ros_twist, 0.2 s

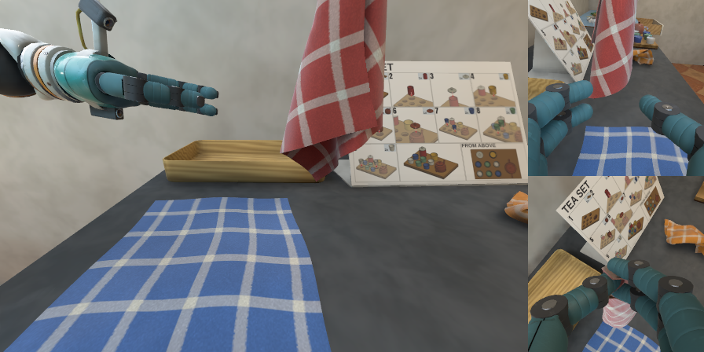R 428 -89 1208, 45 -56 -70, -82 -57 -8, 0, tips 0 -4 145, 12 1 147, -12 2 146. L 437 82 976, 0 -98 -18, -100 -1 3, 40, tips 0 29 145, 12 -28 146, -12 -28 147. Base. Head 0 23. Camera 192 0 975, 92 0 -39, 0 -100 0

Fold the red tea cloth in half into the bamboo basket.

right_twist: {linear: {x: 0.009, y: 0.001, z: 0.004}, angular: {x: -0.30, y: -0.11, z: 0.24}}
right_gripper: {position: 0.000}
right_thumb: {thumb_x: 0.000, thumb_y: 0.000, thumb_z: 0.000}
right_index: {index_x: 0.000, index_y: 0.000, index_z: 0.000}
right_middle: {middle_x: 0.000, middle_y: 0.000, middle_z: 0.000}
left_twist: {linear: {x: 0.000, y: 0.000, z: 0.000}, angular: {x: 0.00, y: 0.00, z: 0.00}}
left_gripper: {position: 0.041}
left_thumb: {thumb_x: 0.000, thumb_y: 0.000, thumb_z: 0.000}
left_index: {index_x: 0.000, index_y: 0.000, index_z: 0.000}
left_middle: {middle_x: 0.000, middle_y: 0.000, middle_z: 0.000}
cmd_vel: {linear: {x: 0.000, y: 0.000}, angular: {z: 0.00}}
head: {pan: 0.00, tilt: 0.00}
